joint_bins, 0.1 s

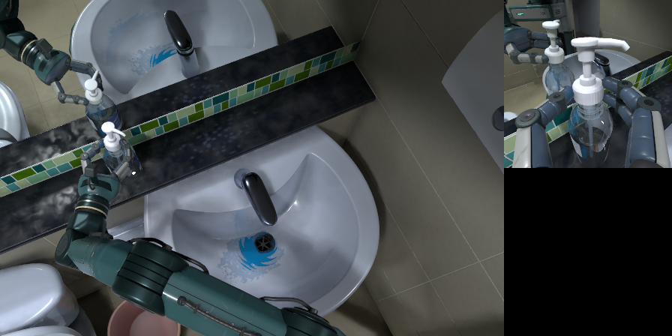R joints 39 -35 77 64 82 -72 50, 627 -338 1022, 22 -96 -15, -97 -23 0, 30, tips 0 -22 122, 10 22 123, -10 22 123. Torso joints 772. Camera 263 -39 1947, 8 -36 -93, -94 -34 5

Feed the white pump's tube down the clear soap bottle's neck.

128 128 128 128 129 129 128 35 128 128 128 128 128 128 128 128 128 128
